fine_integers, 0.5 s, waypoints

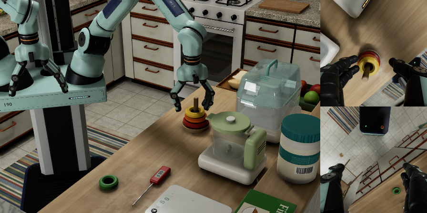R 531 19 241, 0 0 -100, 0 100 0, 152, tips 0 -92 177, 15 90 178, -15 90 178. L 559 569 118, 0 1 -100, 0 -100 -1, 82, tips 0 53 177, 15 -51 178, -15 -52 178. Camera 1975 208 939, -86 14 -49, 18 98 -3
53121,1920,24090,21,31415,-38,15230,0,-9177,17671,1517,9014,17823,-1517,9014,17823,55882,56942,11829,-31360,12,-67,8238,0,5335,17681,1517,-5141,17814,-1517,-5166,17805

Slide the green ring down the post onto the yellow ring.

53342,1680,23988,17,31437,-4,15230,0,-9174,17672,1517,9011,17824,-1517,9011,17824,64077,47526,12644,-31248,11,-438,8310,0,5399,17678,1517,-5227,17815,-1517,-5206,17807
